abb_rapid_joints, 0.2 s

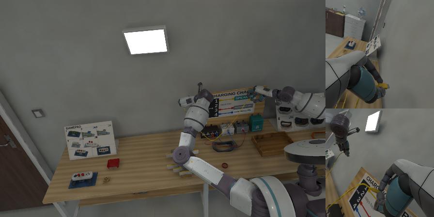R joints 113 49 -71 98 81 -29 8, 873 -79 1243, 46 45 -77, 55 54 64, 0, tips 25 45 133, 28 68 136, 9 56 79. L joints 108 40 -57 83 20 -103 135, 961 404 1243, 77 5 -63, 13 -99 8, 2, tips 22 -43 153, 25 -74 155, 9 -56 79. Torso joints 433. Base. Camera -430 605 2186, 82 -2 -57, -11 -99 -12
T_ROB_R: MoveAbsJ [113.0,48.7,-70.9,97.7,81.2,-29.5,8.0], vmax, fine, tool0;
T_ROB_R: g_MoveTo 0.0;
T_ROB_R: Set_thumb [25.2,45.2,133.1];
T_ROB_R: Set_index [28.0,68.3,135.5];
T_ROB_R: Set_middle [8.9,55.8,78.6];
T_ROB_L: MoveAbsJ [108.2,40.1,-56.6,83.3,20.1,-102.7,134.9], vmax, fine, tool0;
T_ROB_L: g_MoveTo 1.8;
T_ROB_L: Set_thumb [21.7,-42.6,152.8];
T_ROB_L: Set_index [25.3,-73.6,154.7];
T_ROB_L: Set_middle [8.6,-56.0,78.5];
Set_torso [433.3];
Set_base [0.0,0.0,0.0];

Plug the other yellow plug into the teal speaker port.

T_ROB_R: Set_thumb [26.5,50.2,131.1];
T_ROB_R: Set_index [28.8,63.3,132.5];
T_ROB_R: Set_middle [8.9,55.8,78.5];
T_ROB_L: MoveAbsJ [108.1,40.1,-56.6,83.2,20.1,-102.7,134.8], vmax, fine, tool0;
T_ROB_L: g_MoveTo 0.0;
T_ROB_L: Set_thumb [25.8,-62.4,145.9];
T_ROB_L: Set_index [27.9,-53.1,146.8];
T_ROB_L: Set_middle [8.7,-56.0,78.4];
Set_base [-5.4,-27.9,-0.4];
